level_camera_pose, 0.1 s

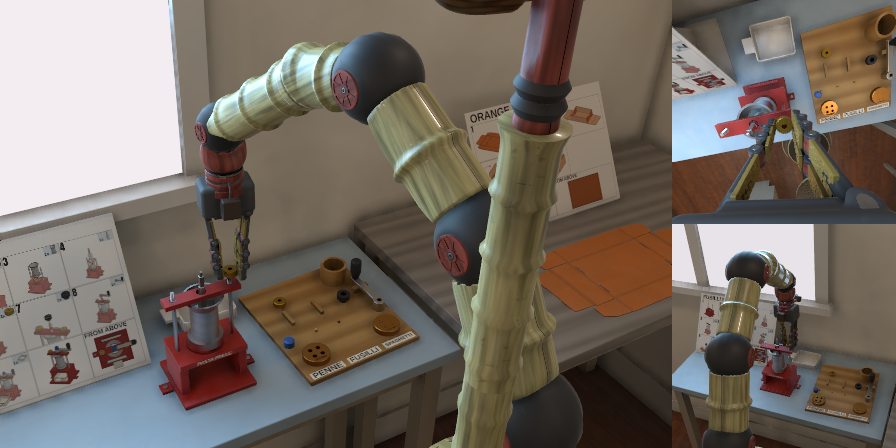R -163 878 1181, 1 100 -1, 94 0 34, 25. Camera 1118, 2 55 83, 100 -3 0
R459719545501600499594500534025

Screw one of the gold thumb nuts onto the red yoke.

R459720545501600499594500534000
